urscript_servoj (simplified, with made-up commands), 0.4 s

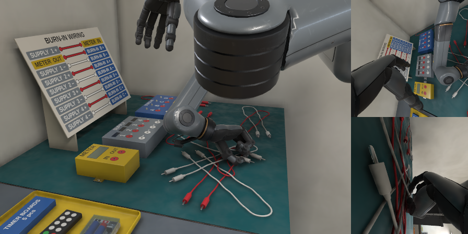R joints 63 19 -103 63 -64 105 -18, 280 -35 6, -68 20 -70, -46 -87 20, 1, tips 17 35 108, 25 59 109, 6 44 75, -13 40 67. L joints 51 56 -35 135 65 -87 21, 489 75 333, 12 18 -98, -62 78 7, 96, tips 17 13 122, 29 -106 123, 6 -107 125, -18 -107 121. Torso joints 702. Base. Camera 252 762 424, 26 -90 -35, -96 -28 0
right: servoj([1.1071, 0.3312, -1.7920, 1.1056, -1.1204, 1.8351, -0.3069])
right: rq_move(253)
right: set_thumb([0.017, 0.035, 0.108])
right: set_index([0.025, 0.059, 0.109])
right: set_middle([0.006, 0.044, 0.075])
right: set_ring([-0.013, 0.040, 0.067])
left: servoj([0.8869, 0.9858, -0.6052, 2.3531, 1.1334, -1.5177, 0.3671])
left: rq_move(0)
left: set_thumb([0.017, 0.013, 0.122])
left: set_index([0.029, -0.106, 0.123])
left: set_middle([0.006, -0.107, 0.125])
left: set_ring([-0.018, -0.107, 0.121])
set_torso([0.702])
set_base([0.000, 0.000, 0.0000])

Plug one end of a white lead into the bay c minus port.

right: servoj([1.1194, 0.3568, -1.7793, 1.1530, -1.1115, 1.8357, -0.2886])
right: rq_move(254)
right: set_thumb([0.020, 0.049, 0.100])
right: set_index([0.024, 0.045, 0.101])
right: set_middle([0.006, 0.044, 0.072])
right: set_ring([-0.013, 0.040, 0.064])
left: servoj([0.8885, 0.9856, -0.6047, 2.3549, 1.1340, -1.5196, 0.3691])
set_base([0.000, 0.000, 0.0003])
